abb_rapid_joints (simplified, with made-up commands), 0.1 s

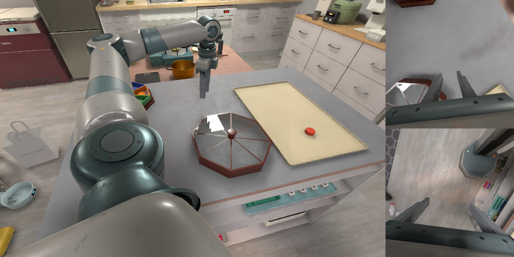R joints -13 125 28 118 -55 85 -141, 437 -394 294, 0 0 -100, 0 100 0, 128. L joints 84 88 -79 95 90 -95 -39, 459 656 96, 0 1 -100, 73 68 0, 45. Torso joints 645. Base. Head 62 44. Camera 91 74 536, 33 63 -70, 88 -47 0
T_ROB_R: MoveAbsJ [-12.8,124.5,28.3,117.6,-54.7,84.8,-141.5], v10, fine, tool0;
T_ROB_R: g_MoveTo 128.0;
T_ROB_L: MoveAbsJ [84.3,87.6,-78.9,95.3,89.8,-95.4,-39.5], v10, fine, tool0;
T_ROB_L: g_MoveTo 45.0;
Set_torso [645.4];
Set_base [0.0,0.0,0.0];
Set_head [62.1,44.1];

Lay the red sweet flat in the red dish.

T_ROB_R: MoveAbsJ [-12.8,124.5,28.3,117.6,-54.6,84.8,-141.5], v10, fine, tool0;
T_ROB_L: MoveAbsJ [84.6,79.2,-78.3,95.6,89.7,-96.3,-30.3], v400, fine, tool0;
Set_base [-0.1,0.1,0.0];
